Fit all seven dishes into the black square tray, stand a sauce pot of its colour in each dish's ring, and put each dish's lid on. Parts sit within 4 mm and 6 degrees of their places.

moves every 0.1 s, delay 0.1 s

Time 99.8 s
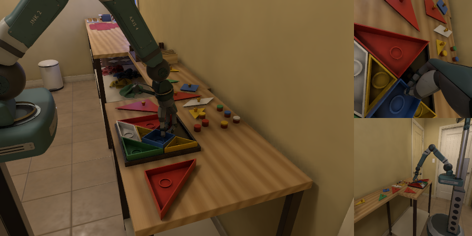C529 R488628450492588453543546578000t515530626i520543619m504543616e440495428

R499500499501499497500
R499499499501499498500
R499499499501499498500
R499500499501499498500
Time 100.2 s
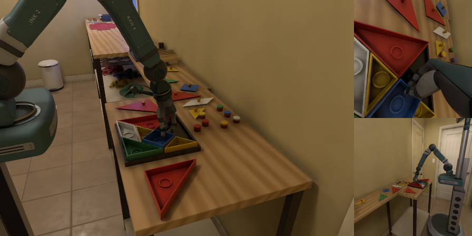C529 R488628450496589454543543579000t515530626i520543619m504543616e439494428

R500499499501499498500
R500499499501499498500
R500500499501499498500
R499502499500499498500
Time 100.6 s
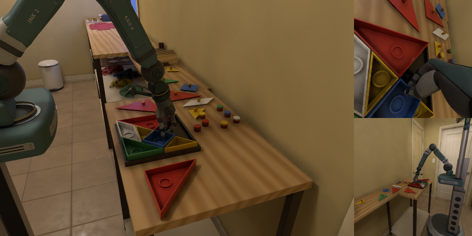C529 R488628449500590456543540581000t515530626i520543619m504543616e439493427

R499503500500499499500
R500502500
hold
hold
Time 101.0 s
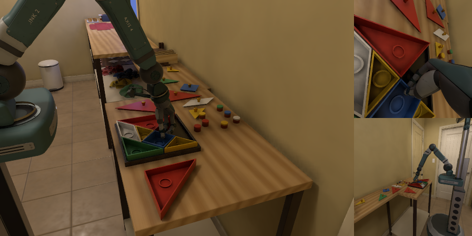C529 R488629449501590456543540581000t515530626i520542619m504543616e439493427

Rt499491499i500503502m498505505
Rt501485499i500504503m498506506
Rt504484499i500504503m498506505
R500500499t502483498i500503502m500501501
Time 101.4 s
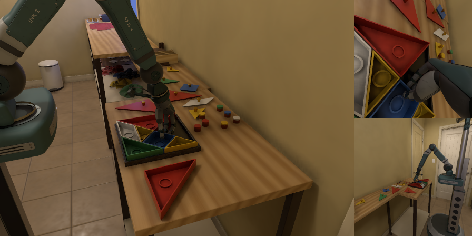C529 R488629449501590456543540581015t516517625i520546621m502549621e439493427

Rt499490499i500501500m501499499
Rt498499499i501500499m502499498
Rt498505500
Rt500506500
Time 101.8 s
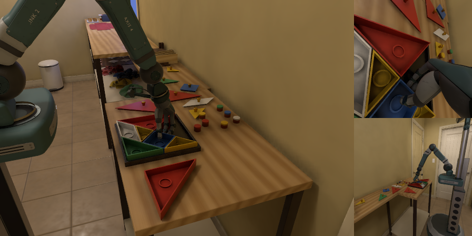C529 R488629449501590456543540581021t515511624i520546621m504548620e439493427

Rt500504500i500501500
Rt500503500
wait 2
R500490501
R501479501
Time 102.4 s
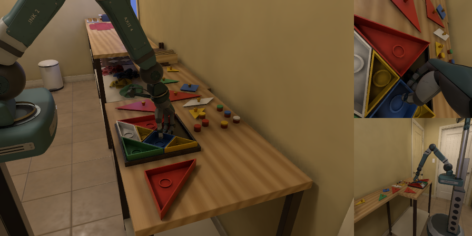C529 R488629449501590456543540581017t515516624i520547621m504548620e439493427

R502474495501504500500
R504476486501510502500
R510485469502522506500
R515495453502533508500
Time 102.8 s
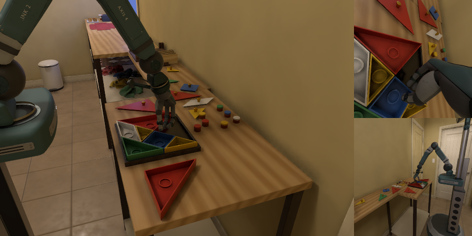C529 R489618445494590457551539576017t515516624i520547621m504548620e434488421

R518500443503539509500
R517501440503541509500
R517500439503541509500
R517501438503541508500
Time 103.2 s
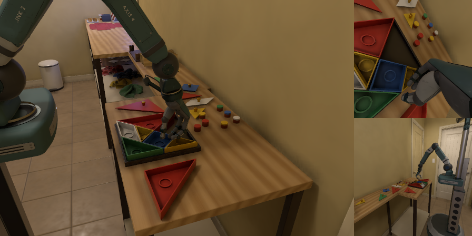C529 R495618425464589472578545544017t515516624i520547621m504548620e438489413

R516501437503541508500
R514501438502540508500
R513501444502536507500
R511502452501531506500
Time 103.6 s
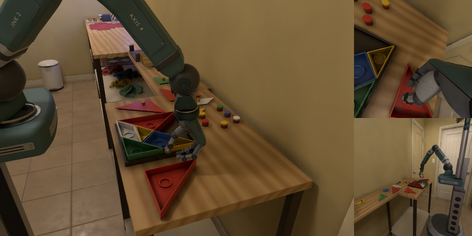C529 R501618401445584504583555494017t515516624i520547621m504548620e445493399

R507507467501521504500
R503512482500511502500
R502509493500505500500
hold
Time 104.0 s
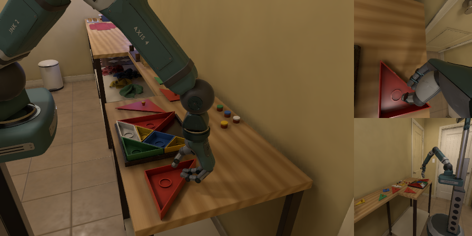C529 R504621386445580525573561468017t515516624i520547621m504548620e450499391

R500500500
hold
hold
R500511500
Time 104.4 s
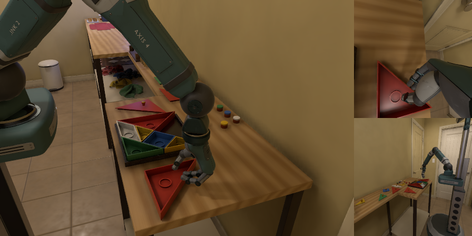C529 R504621386445580525573560467017t515516624i520547621m504548620e449499391

R500522501
R500525501
R500521500
R500512500
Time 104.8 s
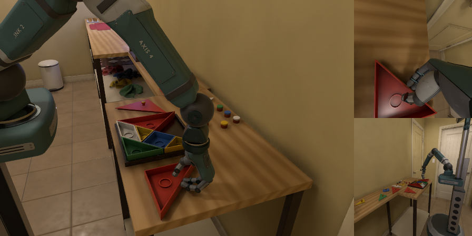C529 R504630386445580525573560467017t515516624i520547621m504548620e454504390

R500504500
hold
hold
Rt500508501i500497498m501496497
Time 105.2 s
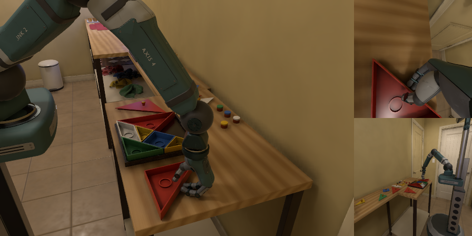C529 R504632386445580525573560467017t515516624i520547621m504548620e455505390

Rt497505502
Rt497505501i500497498m500497497
Rt499508500i500498498
Rt501511499
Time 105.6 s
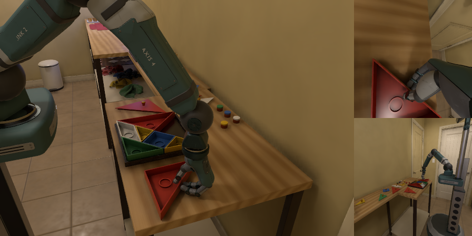C529 R504632386445580525573560467007t513523626i520544618m505544616e455505390

Rt501510499
Rt501510499
Rt501510499i500499500
Rt501511499i500498500
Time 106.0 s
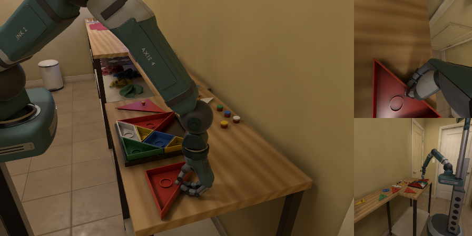C529 R504631386445580525573560467002t513528626i520544618m505545616e455504390

Rt501513498i499496499
Rt502516496i499495498
Rt503518495i499494497m500498499
R499500500t503518495i500494496
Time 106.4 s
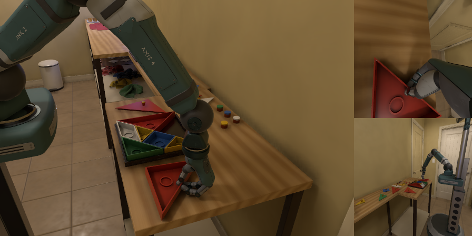C529 R505631386446580525573560467000t513532625i519544619m504546617e454504390

R499489500
R499474501
R500465506500499500500
R501464513500496499500
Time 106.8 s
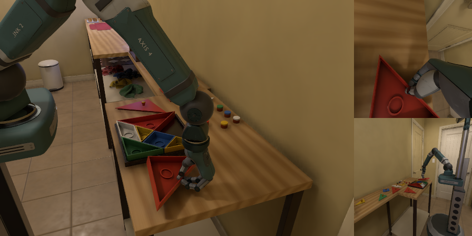C529 R505622387446580524574560468000t514533625i518546619m504546617e450499391

R502475530499491497500
R502487546499487496500
R503495555499484495500
R503498557500484494500
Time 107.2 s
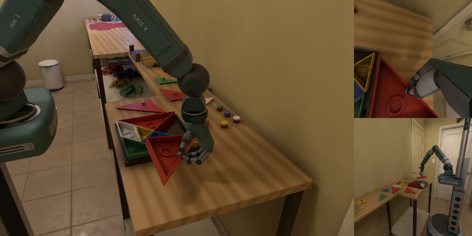C529 R505615404447584514582554481000t514533625i518546619m504546617e445493401

R503499557500484494500
R502500557500484494500
R502500558500484494500
R503499558501484494500
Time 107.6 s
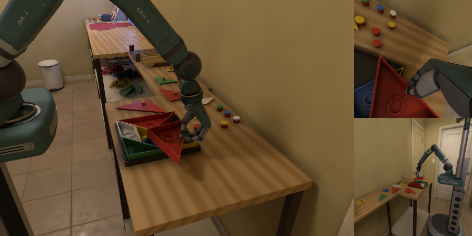C529 R506615425453588503588547500000t514533625i518546619m504546617e444493409

R503499558501485493500
R502500558501486493500
R501500556502487494500
R501501551502488495500
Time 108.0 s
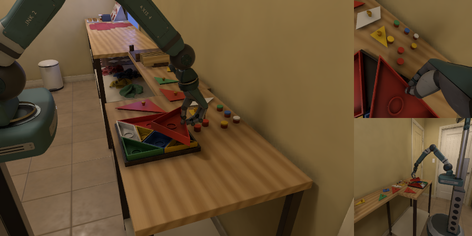C529 R507615449462592494590539521000t514533625i518546619m504546617e442494420

R501506537501491496500
R501511521501495498500
R500508510
hold
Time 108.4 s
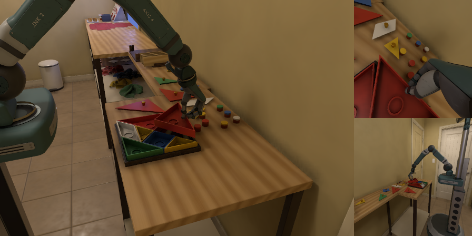C529 R508618462467594491588534532000t514533625i518546619m504546617e443497427

hold
hold
hold
R500500500
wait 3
R500500500499498500500
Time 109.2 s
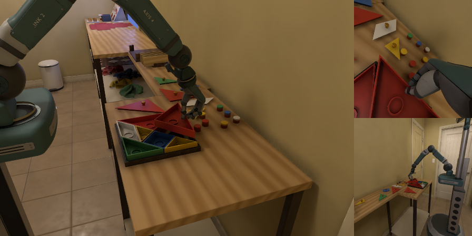C529 R508618463467594492588534532000t514533625i518546619m504546617e444497428

R500501500498496501500
R500501501498495501500
R499501501498496501500
R499503501498496501500
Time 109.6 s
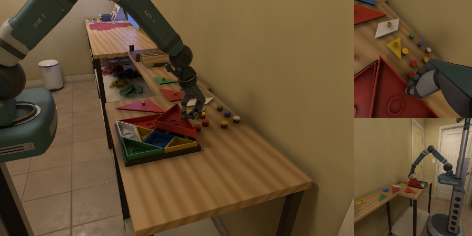C529 R508619463467594488586535536000t514533625i518546619m504546617e444498428

R499506500499497501500
R500511500499498501500
R500513500
R500514500
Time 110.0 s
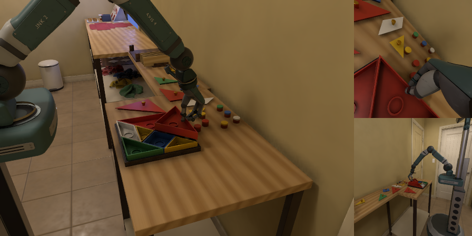C529 R508622463466593485584537539000t514533625i518546619m504546617e447501430

R500513500
R499511500
R499508499
R499506499
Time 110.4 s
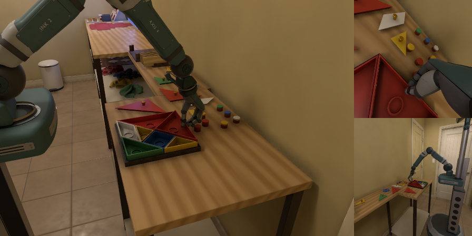C529 R508627463466593485584537539000t514533625i518545619m504545616e448503430

Rt502512497m500499499
Rt502514497m501498499
Rt502515496i501494497m501497498
Rt501499499i499502502m500500502
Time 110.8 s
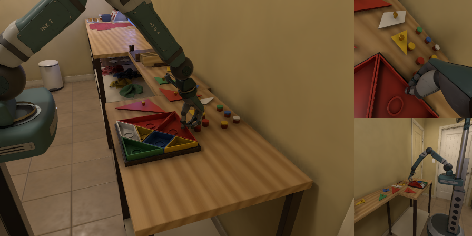C529 R507628463466593485584537539000t514533626i518545619m505546617e449504431

Rt504494500i500502502m499501502
Rt507494500i500503502m499502503
Rt508492500i500503502m499502501
Rt500491500m499501500
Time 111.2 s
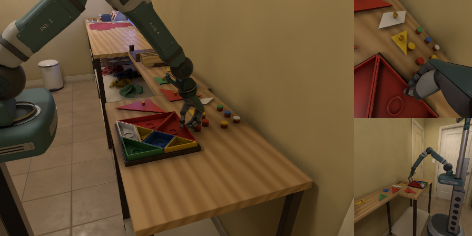C529 R507628463466593485584537539005t519528625i518547621m504547619e449504431

R500501500t496491500
Rt494490499i499503500
Rt495490499
Rt497490499
